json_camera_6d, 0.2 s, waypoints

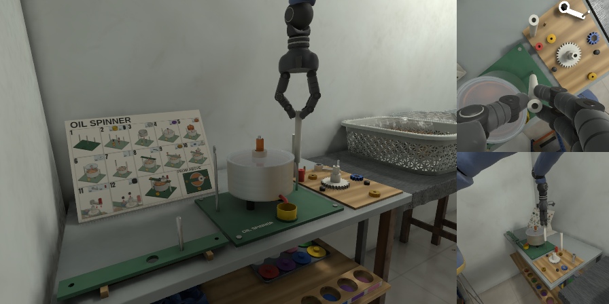R 208 -121 786, 5 97 23, 97 0 -24, 6, tips 0 -16 176, 15 10 178, -15 14 178. Base. Camera 353, -4 -97 -25
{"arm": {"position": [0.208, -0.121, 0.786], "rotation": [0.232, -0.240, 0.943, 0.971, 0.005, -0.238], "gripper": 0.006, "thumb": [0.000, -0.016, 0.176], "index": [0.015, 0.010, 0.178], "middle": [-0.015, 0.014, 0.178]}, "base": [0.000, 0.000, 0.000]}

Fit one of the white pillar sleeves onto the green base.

{"arm": {"position": [0.209, -0.087, 0.795], "rotation": [0.232, -0.240, 0.943, 0.972, 0.010, -0.237], "gripper": 0.000, "thumb": [0.000, -0.004, 0.171], "index": [0.015, 0.001, 0.175], "middle": [-0.015, 0.003, 0.174]}, "base": [0.000, 0.000, 0.000]}
